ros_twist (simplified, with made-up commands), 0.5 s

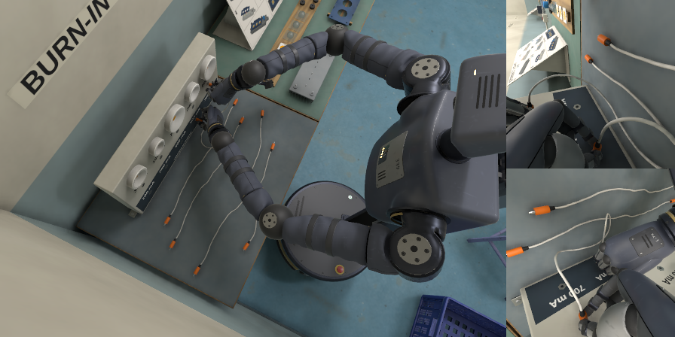R 663 -236 145, 70 -52 -49, 15 77 -61, 0, tips 15 37 124, 16 56 125, 6 45 63, -11 43 56, -22 42 51. L 687 -138 56, 78 -12 -61, 20 98 7, 0, tips 15 -38 124, 17 -57 126, 7 -45 63, -10 -43 56, -22 -42 51. Base. Camera 429 367 1105, 2 -34 -94, -97 -24 6

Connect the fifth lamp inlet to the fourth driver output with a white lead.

right_twist: {linear: {x: -0.008, y: 0.004, z: 0.000}, angular: {x: 0.00, y: 0.00, z: 0.00}}
right_gripper: {position: 0.000}
right_thumb: {thumb_x: -0.006, thumb_y: -0.052, thumb_z: 0.021}
right_index: {index_x: -0.010, index_y: 0.053, index_z: 0.024}
right_middle: {middle_x: 0.000, middle_y: 0.000, middle_z: 0.000}
right_ring: {ring_x: 0.000, ring_y: 0.000, ring_z: 0.000}
right_little: {little_x: 0.000, little_y: 0.000, little_z: 0.000}
left_twist: {linear: {x: -0.005, y: -0.001, z: 0.003}, angular: {x: 0.00, y: 0.00, z: 0.00}}
left_gripper: {position: 0.000}
left_thumb: {thumb_x: -0.006, thumb_y: 0.050, thumb_z: 0.020}
left_index: {index_x: -0.008, index_y: -0.054, index_z: 0.024}
left_middle: {middle_x: 0.000, middle_y: 0.000, middle_z: 0.000}
left_ring: {ring_x: 0.000, ring_y: 0.000, ring_z: 0.000}
left_little: {little_x: 0.000, little_y: 0.000, little_z: 0.000}
cmd_vel: {linear: {x: 0.000, y: 0.000}, angular: {z: 0.000}}
